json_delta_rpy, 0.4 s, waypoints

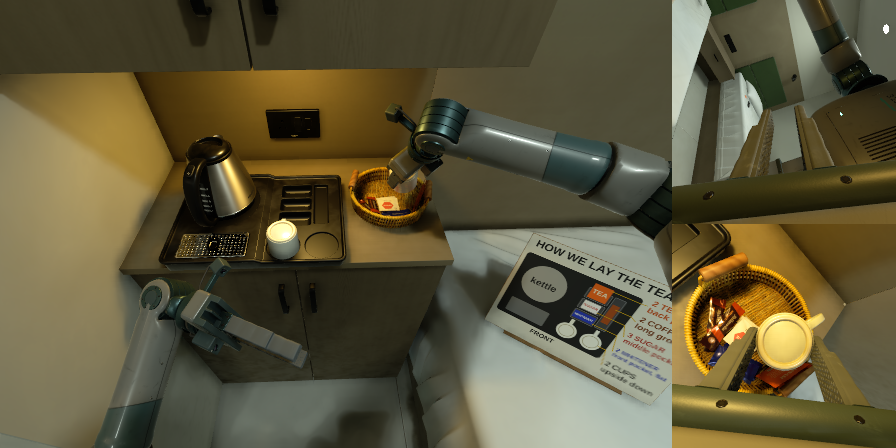R 734 -190 991, 58 -1 -82, 49 -80 36, 66. L 311 51 997, -44 -89 11, -9 17 98, 28. Base. Head -2 47. Camera 135 -3 1467, 68 -2 -73, -4 -100 0

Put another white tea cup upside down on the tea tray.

{"right": {"position": {"x": -101.1, "y": 135.9, "z": -10.4}, "rotation": {"roll": 8.1, "pitch": 15.2, "yaw": 13.2}, "grip": 0.49}, "left": {"position": {"x": -0.2, "y": 0.1, "z": 0.0}}, "base": {"forward": -0.1, "left": -0.1, "turn_left": 0.0}}
